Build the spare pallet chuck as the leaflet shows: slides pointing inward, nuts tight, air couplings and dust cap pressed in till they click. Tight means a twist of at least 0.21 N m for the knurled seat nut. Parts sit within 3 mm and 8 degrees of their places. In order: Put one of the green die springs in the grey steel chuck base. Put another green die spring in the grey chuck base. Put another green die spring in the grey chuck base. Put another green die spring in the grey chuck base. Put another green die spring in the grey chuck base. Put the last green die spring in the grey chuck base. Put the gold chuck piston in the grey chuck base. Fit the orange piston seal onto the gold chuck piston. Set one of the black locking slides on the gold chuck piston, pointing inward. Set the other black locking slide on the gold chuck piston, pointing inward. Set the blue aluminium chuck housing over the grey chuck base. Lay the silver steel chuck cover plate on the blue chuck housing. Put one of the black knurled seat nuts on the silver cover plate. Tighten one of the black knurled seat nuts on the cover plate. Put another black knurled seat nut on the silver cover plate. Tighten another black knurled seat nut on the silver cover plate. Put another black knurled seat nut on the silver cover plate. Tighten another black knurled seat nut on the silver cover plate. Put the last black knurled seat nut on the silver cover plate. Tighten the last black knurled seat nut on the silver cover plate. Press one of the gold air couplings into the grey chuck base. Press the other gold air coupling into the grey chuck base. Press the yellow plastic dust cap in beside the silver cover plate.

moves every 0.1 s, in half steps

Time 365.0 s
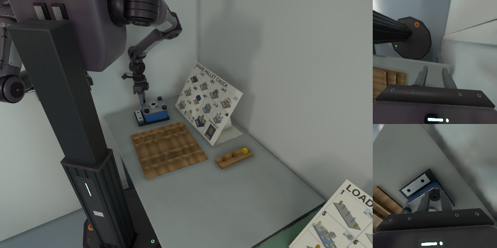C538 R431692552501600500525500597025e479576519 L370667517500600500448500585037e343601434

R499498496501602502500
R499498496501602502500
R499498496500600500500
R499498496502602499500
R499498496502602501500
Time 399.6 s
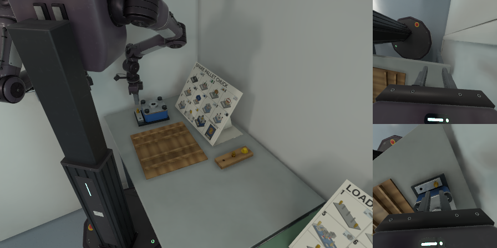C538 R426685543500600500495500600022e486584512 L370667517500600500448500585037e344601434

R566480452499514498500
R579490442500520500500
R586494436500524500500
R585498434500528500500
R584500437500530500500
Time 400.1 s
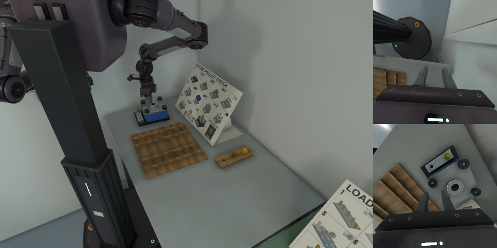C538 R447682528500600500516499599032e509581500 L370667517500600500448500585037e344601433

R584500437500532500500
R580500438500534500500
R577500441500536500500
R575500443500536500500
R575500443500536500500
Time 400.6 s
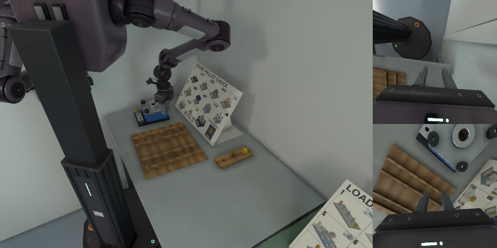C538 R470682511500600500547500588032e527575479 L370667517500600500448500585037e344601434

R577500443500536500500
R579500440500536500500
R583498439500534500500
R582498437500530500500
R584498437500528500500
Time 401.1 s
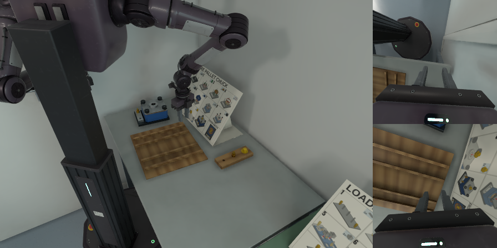C538 R491682497500600500572500570032e536563457 L370667517500600500448500585037e344601434

R582500437500528500500
R582500437500528500500
R584498437500526500500
R584498437500526500500
R584498437500528500500
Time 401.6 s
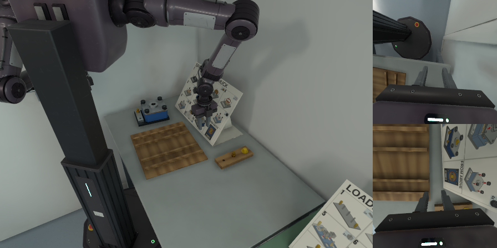C538 R515682480500600500587500549032e538551440 L370667517500600500448500585037e344601434

R582498435500528500500
R582498437502526499500
R583500439502526499500
R577506443500526500500
R568514448500524500500
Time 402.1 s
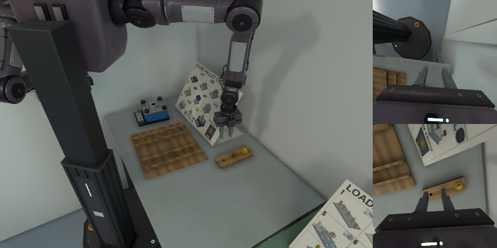C538 R541683462500600500598500522032e537544434 L370667517500600500448500585037e344601434

R549528461499520498500
R529540477499516498500
R513536488500512500500
R503524497500508500500
R498512501
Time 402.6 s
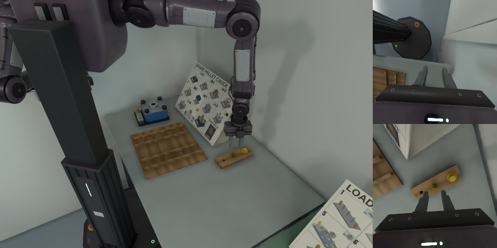C538 R550692456500600500600500508032e537550438 L370667517500600500448500585037e344601434

hold
hold
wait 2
R498498499
hold
R496498499
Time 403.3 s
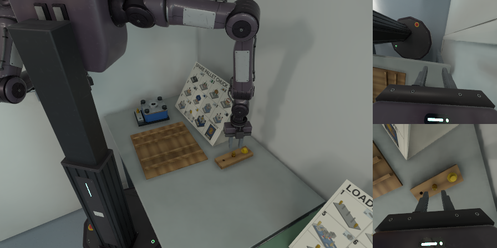C538 R549693456500600500600500507032e537550438 L370667517500600500448500585037e344601434

hold
hold
hold
R498508501
R496520501
R496532501
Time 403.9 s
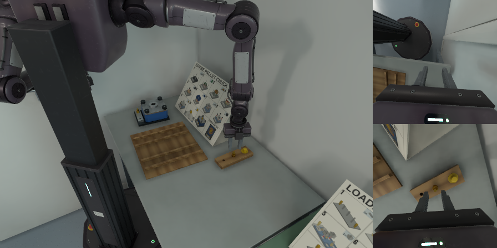C538 R549694456500600500600500507032e537552439 L370667517500600500448500585037e344601434

R498538501
R498532499
R498520499
hold
R498500499
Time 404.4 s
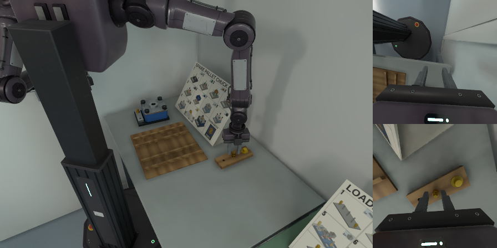C538 R549702457500600500600500507032e537559443 L370667517500600500448500585037e344601434

R499498498501500498468
hold
R498498499500500500500
hold
hold
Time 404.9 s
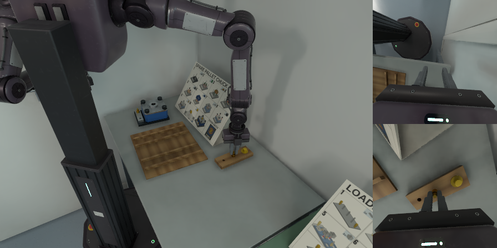C538 R549702457500600500600500507011e537559443 L370667517500600500448500585037e344601434

hold
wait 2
R498484499
R498468499500498500500
R496446501500492500500
R488428503500484500500
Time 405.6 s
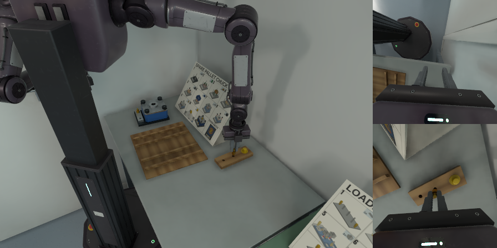C538 R549696457500600500599500510011e537553439 L370667517500600500448500585037e344601434

R476418511500478500500
R459418524500474500500
R439432536500472500500
R424452546500472500500e495482481
R415474553498472501500e499506498
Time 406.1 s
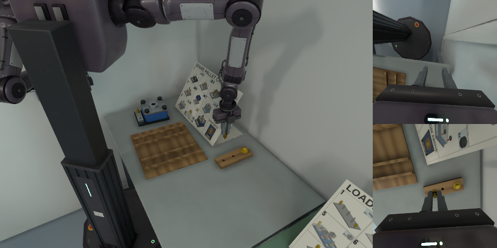C538 R536677464501600501594499534011e536539430 L370667517500600500448500585037e344601434

R412490556500472500500
R409498555501474502500
R409500555501474502500
R410498557500472500500
R408498557500472500500
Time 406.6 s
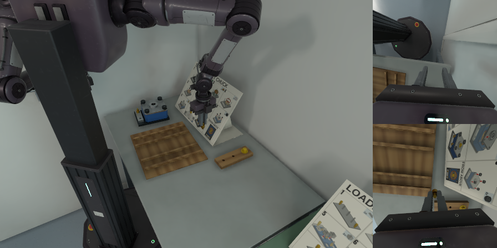C538 R511676480500600500582500558011e538548438 L370667517500600500448500585037e344601434

R410498557500472500500
R409498555500472500500
R409498555500472500500e491556579
R409500553499474498500
R409498555499474498500
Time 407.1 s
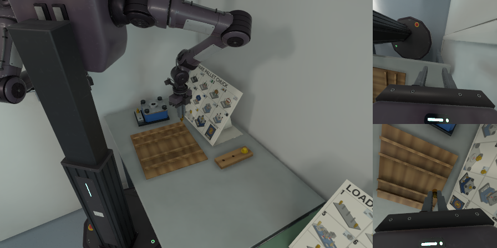C538 R486676495500600500563500577011e536563458 L370667517500600500448500585037e344601434

R409498555500472500500
R409498555500472500500
R409498555500472500500
R409498555500470500500
R411500554500468500500
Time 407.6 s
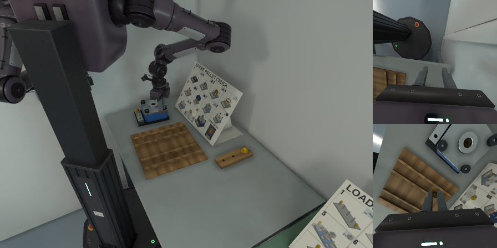C538 R464676509500600500542500591011e524578482 L370667517500600500448500585037e344601434

R413498554500466500500
R415498551500464500500
R417498550502464499500
R420500549502466499500
R431504542500474500500
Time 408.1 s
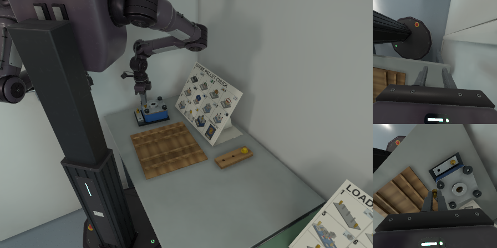C538 R438676525500600500507500600011e504583502 L370667517500600500448500585037e344601434

R445512532500480500500
R466534520500484500500
R484554509501488502500
R494562502501494502500
R499560498
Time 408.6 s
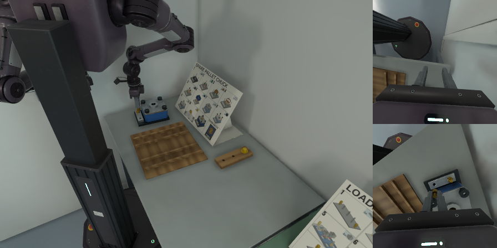C538 R429687531500600500493500600011e492587507 L370667517500600500448500585037e344601434

R501546498
R501528498
R501512498502500499500
hold
hold
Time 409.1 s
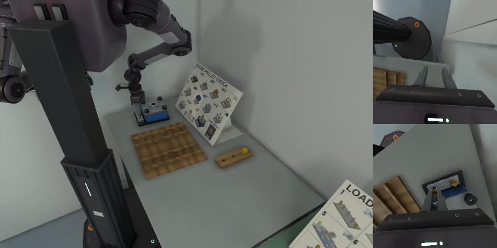C538 R429694531500600500493500600011e490590506 L370667517500600500448500585037e344601434

hold
hold
hold
R501500498
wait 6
R501506498
R501514498
R499518496
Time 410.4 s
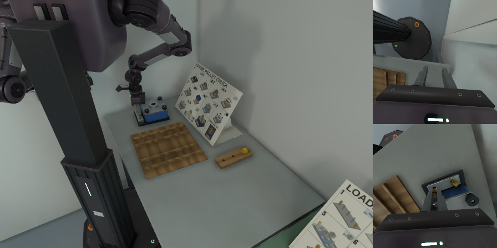C538 R429696530501600500493500600011e490590505 L370667517500600500448500585037e344601434

R499520498
R499518498501500502500
R505520496
hold
R512518497
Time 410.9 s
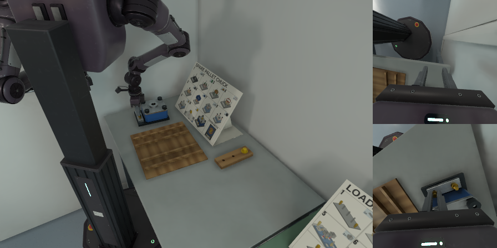C538 R427698530499600501493499600011e489591505 L370667517500600500448500585037e344601434

hold
hold
R513504496
R513492496
R509484495
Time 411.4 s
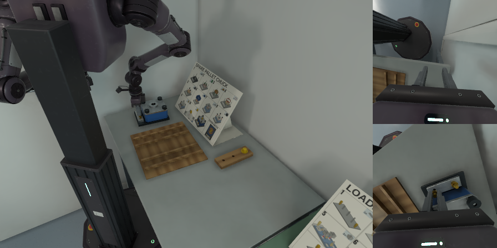C538 R429697530500600500493500600011e490591505 L370667517500600500448500585037e344601434

R501480498
R499486498
hold
hold
hold
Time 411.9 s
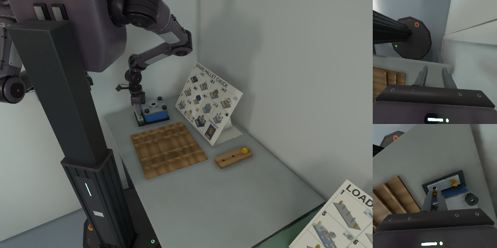C538 R429695530500600500493500600011e491590505 L370667517500600500448500585037e344601433

hold
hold
hold
hold
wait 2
R495504497
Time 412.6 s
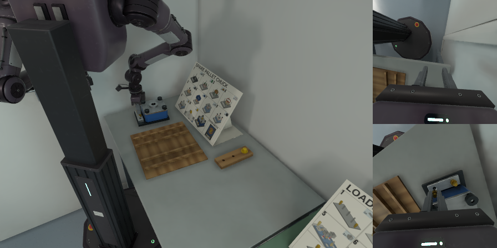C538 R429695530500600500493500600011e491590505 L370667517500600500448500585037e344601434

R491510496
R493516496
R497518497
R499516498
R501514496
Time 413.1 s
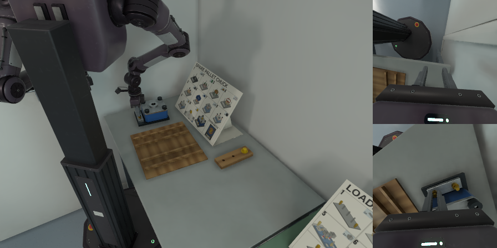C538 R427699530500600501493499600011e488591505 L370667517500600500448500585037e344601434

hold
hold
hold
hold
R497508497
R497514497
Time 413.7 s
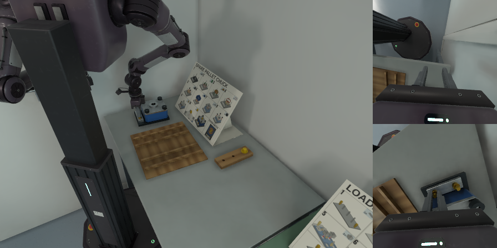C538 R428700530500600501493499600011e488592505 L370667517500600500448500585037e344601434

R497520497
R496524495
R495524495
hold
hold
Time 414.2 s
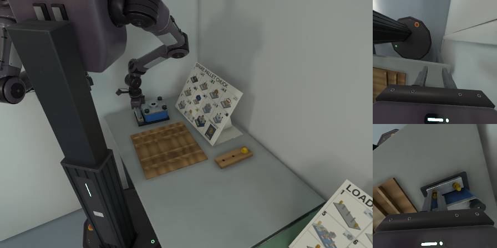C538 R428701530501600501493499600011e487592505 L370667517500600500448500585037e344601434

R495512495
R495504495
R495496495
R495492495
hold
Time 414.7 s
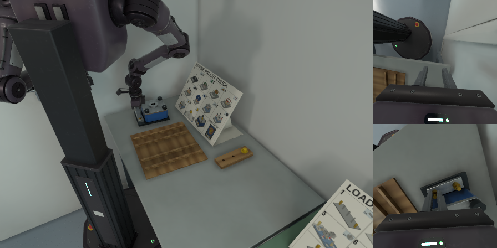C538 R428701530500600500493500600011e488592505 L370667517500600500448500585037e344601434

hold
hold
hold
R493492496498498501511
hold
hold
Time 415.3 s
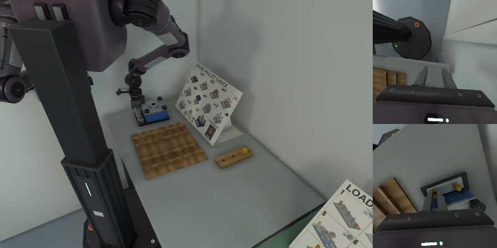C538 R428701530501600500493500600011e487592505 L370667517500600500448500585037e344601433

R493492496501500502500
hold
hold
hold
hold
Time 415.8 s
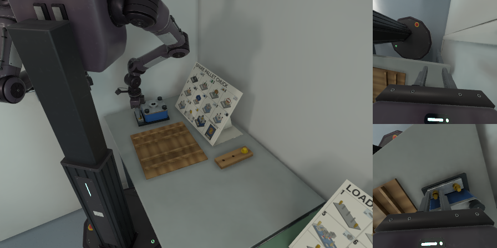C538 R427700530500600500493500600022e487591505 L370667517500600500448500585037e344601434

hold
hold
R501484498
R501468498
R502452499
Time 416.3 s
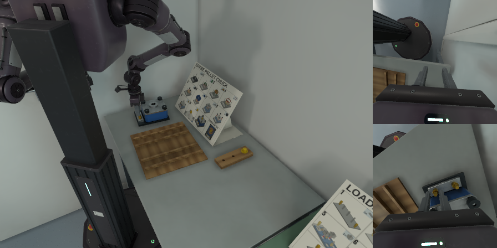C538 R428695530500600500493500600022e489590506 L370667517500600500448500585037e344601434

R501442498500502500500
R510446491500508500500
R525460476500514500516
R544472456500520500500
R562482439500524500500
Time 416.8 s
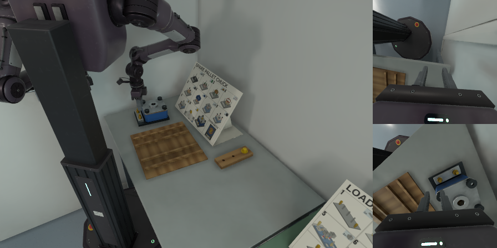C538 R433684525500600501503499600026e499586503 L370667517500600500448500585037e344601434

R574490429498528501500
R579496426500532500500
R575500427500536500500
R572500430500538500500
R571500434499538498500
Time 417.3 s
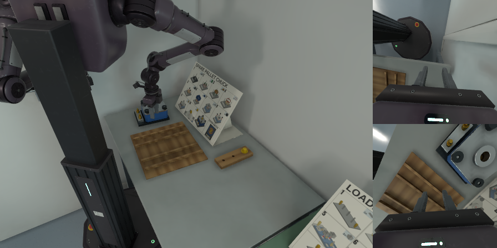C538 R456682504500600500538500593038e520582484 L370667517500600500448500585037e344601434

R569500435500536500500
R568500433500536500500
R568500433500536500500
R568500433500538500500
R568498433500538500500
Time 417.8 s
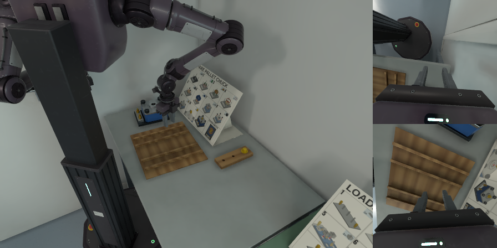C538 R476683486500600500568500573038e533571462 L370667517500600500448500585037e344601434

R568498433500536500500
R568500433500536500500
R569500435500538500500
R569500437500538500500
R572498440500536500500
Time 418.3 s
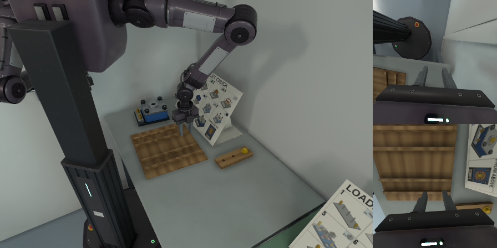C538 R494683470500600500588500548038e538555442 L370667517500600500448500585037e344601434

R575498443500536500500
R580500451500536500500
R584500458500538500500
R586498467500538500500
R589498475500536500500
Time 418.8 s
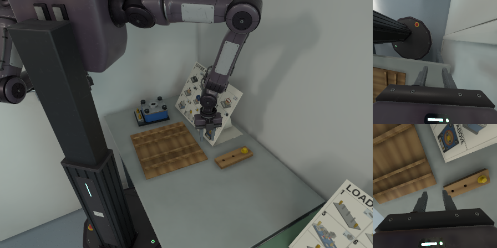C538 R518683458499600500599501513038e537544433 L370667517500600500448500585037e344601434

R592498478499536498500
R595498482499538498500
R596498486500536500500
R599498491500536500500
R597498506500534500500
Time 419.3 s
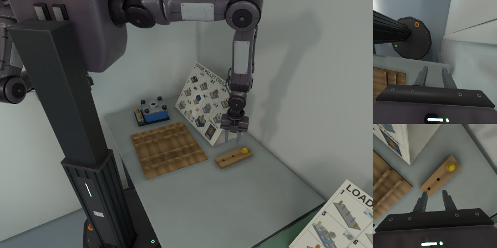C538 R548683454499600500597501474038e536541432 L370667517500600500448500585037e344601434

R589500523500528500500
R569510537499524498500
R549522540499522498500
R530538533499520498500
R516550518499520498500
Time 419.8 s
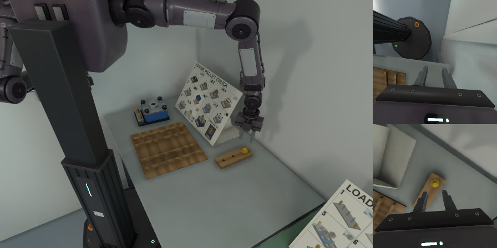C538 R563690463499600500588500453038e538551439 L370667517500600500448500585037e344601434

R506544507502516499500
R500528500502510499500
hold
R498500499499502498500
hold
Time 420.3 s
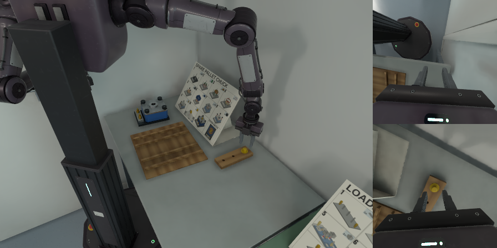C538 R564695464500600500585500447038e537557443 L370667517500600500448500585037e344601434

hold
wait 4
R496498499
hold
hold
hold
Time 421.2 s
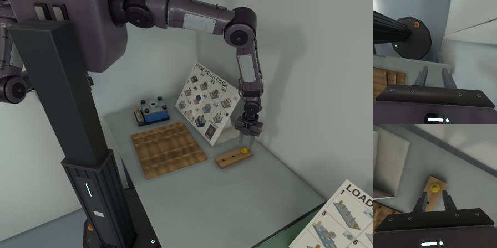C538 R563695464500600500585500447038e537557443 L370667517500600500448500585037e344601434

R498508499e499506513
R495520497
R496532501
R497540497
R498532499
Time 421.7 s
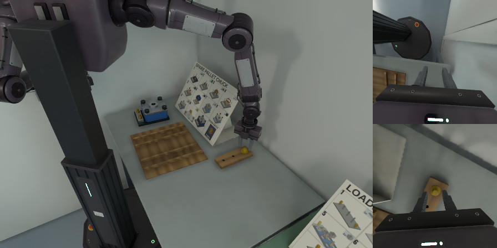C538 R563701464500600500585500447038e536563447 L370667517500600500448500585037e344601434

R498520499
R498508499
R498500499
hold
R499498498500500500462
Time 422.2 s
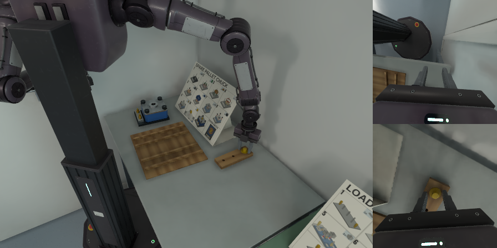C538 R563705464500600500585500447038e536566449 L370667517500600500448500585037e344601434

hold
hold
hold
hold
hold
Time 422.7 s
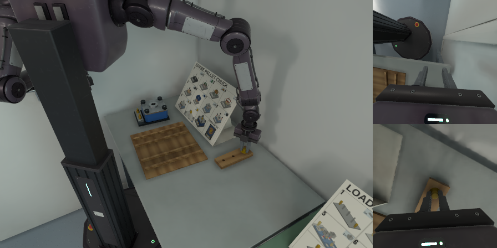C538 R563705464500600500585500447017e536566449 L370667517500600500448500585037e344601434

hold
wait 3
R498482499
R498464499
R494444500500504500500
R486426502500508500500
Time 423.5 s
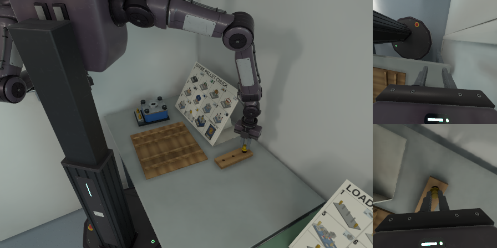C538 R563698464500600500584500446017e537559445 L370667517500600500448500585037e344601434

R468414503500510500500
R445416505500512500500
R421436508
R401458511
R392478514501494502500
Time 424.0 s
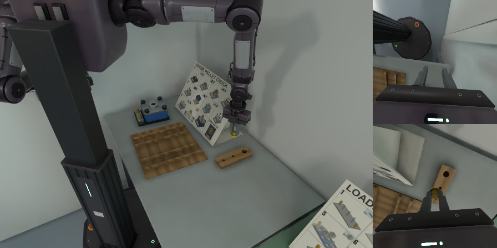C538 R546679466501600500580500440017e537542433 L370667517500600500448500585037e344601434

R390492514501488502500
R392500522500482500500
R395500532500476500500
R398498545500474500500
R406498558500474500500
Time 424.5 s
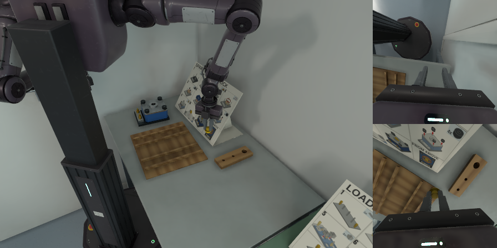C538 R520679472500600500589500454017e537546436 L370667517500600500448500585037e344601434

R413500568500472500500
R420500577500472500500
R423498580500472500500e500554573
R425498581500472500500
R425498581500472500500
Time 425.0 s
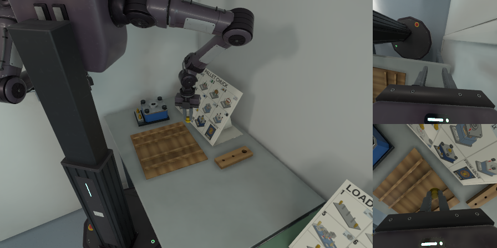C538 R495679495500600500598500482017e537561454 L370667517500600500448500585037e344601434

R424498577498472501500
R424498577500472500500
R425498579500474500500
R425498579500474500500
R423498580502472499500
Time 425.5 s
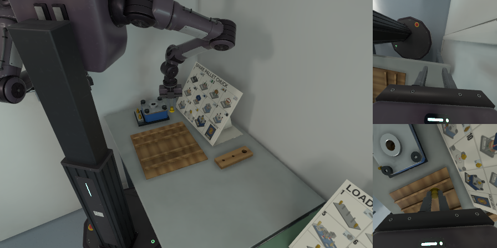C538 R474678517500600500600500509017e528574478 L370667517500600500448500585037e344601434

R422498578502472499500
R425498579500474500500
R428498576500476500500
R431500573500480500500
R443508557500486500500
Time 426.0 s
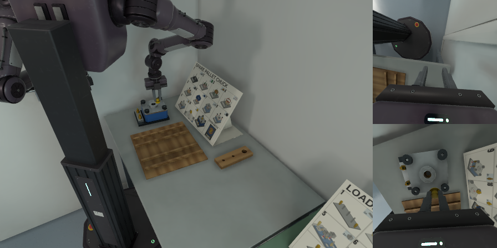C538 R453679538500600499595500532017e510580500 L370667517500600500448500585037e344601434

R458514543502490499500
R477520523502492499500
R491520507
R499512498
hold
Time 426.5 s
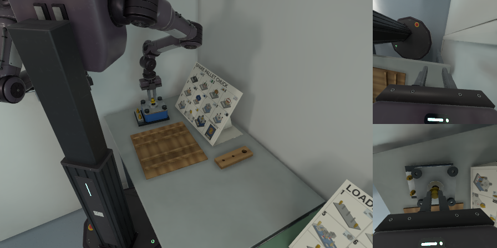C538 R447683545500600500593500538017e501582505 L370667517500600500448500585037e344601433

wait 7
R501500498
hold
hold
hold
hold
hold
hold
